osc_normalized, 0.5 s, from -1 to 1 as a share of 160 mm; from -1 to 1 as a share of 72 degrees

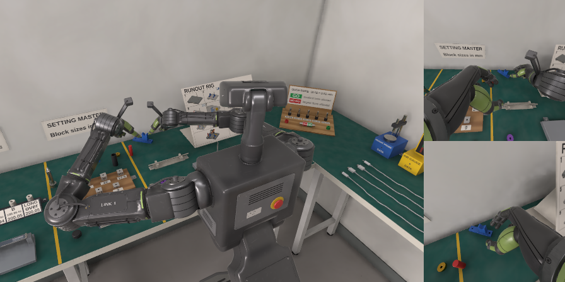R 674 97 108, 42 48 -77, 75 -66 0, 35, tips 15 22 124, 24 72 125, 6 72 125, -10 40 66, -22 39 60. L 496 226 233, 17 -62 -76, -97 -26 0, 40, tips 15 -19 124, 24 -74 126, 6 -75 125, -10 -40 67, -21 -39 59. Base. Camera -517 437 882, 72 -40 -57, -48 -88 2

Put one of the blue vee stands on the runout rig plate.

[-0.001, -0.009, 0.001, 0.003, 0.000, 0.000, 0.26, 0.000, 0.000, 0.000, 0.000, 0.000, 0.000, 0.000, 0.000, 0.000, 0.000, 0.000, 0.000, 0.000, 0.000, 0.000, 0.001, -0.010, 0.002, 0.000, 0.000, 0.000, 0.16, 0.000, 0.000, 0.000, 0.000, 0.000, 0.000, 0.000, 0.000, 0.000, 0.000, 0.000, 0.000, 0.000, 0.000, 0.000, 0.037, 0.245, 0.015]
